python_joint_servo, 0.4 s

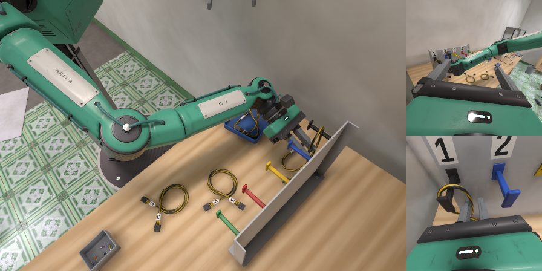R joints 57 28 -77 69 -4 -76 -86, 810 -324 163, 70 -58 -42, -61 -79 7, 20. L joints 37 25 -34 103 -73 55 -54, 578 -8 399, 3 -100 -7, -100 -3 -3, 110. Torso joints 782. Camera 635 -676 778, -16 52 -84, 98 14 -11
right.servo_j([0.990, 0.490, -1.341, 1.199, -0.071, -1.320, -1.502])
right.gripper.move(0.020)
left.servo_j([0.650, 0.441, -0.596, 1.789, -1.276, 0.957, -0.945])
left.gripper.move(0.110)
torso.move(0.782)

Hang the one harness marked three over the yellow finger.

right.servo_j([0.936, 0.549, -1.334, 1.432, -0.078, -1.484, -1.476])
right.gripper.move(0.023)
